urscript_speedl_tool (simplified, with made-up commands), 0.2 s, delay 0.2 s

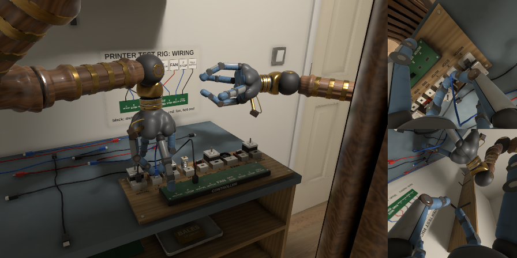R 40 197 879, -99 0 -15, 0 -100 0, 24, tips 0 -22 179, 146 0 158, 0 22 179, -144 0 159. L -107 404 702, 3 100 -7, -89 0 -46, 4, tips 0 11 177, 116 0 177, 1 -12 178, -124 0 174. Base. Camera 451, 0 37 93, 100 -1 0

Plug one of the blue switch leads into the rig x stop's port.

right: speedl(in_tool([0.000, 0.000, 0.000, 0.00, 0.00, 0.00]), a=5)
right: rq_move(223)
right: set_thumb([0.000, 0.000, 0.000])
right: set_index([0.000, 0.000, 0.000])
right: set_middle([0.000, 0.000, 0.000])
right: set_ring([0.000, 0.000, 0.000])
left: speedl(in_tool([0.001, -0.002, 0.011, 0.00, 0.00, 0.00]), a=5)
left: rq_move(255)
left: set_thumb([0.000, 0.000, 0.000])
left: set_index([0.000, 0.000, 0.000])
left: set_middle([0.000, 0.000, 0.000])
left: set_ring([0.000, 0.000, 0.000])
set_base([0.000, 0.000, 0.00])
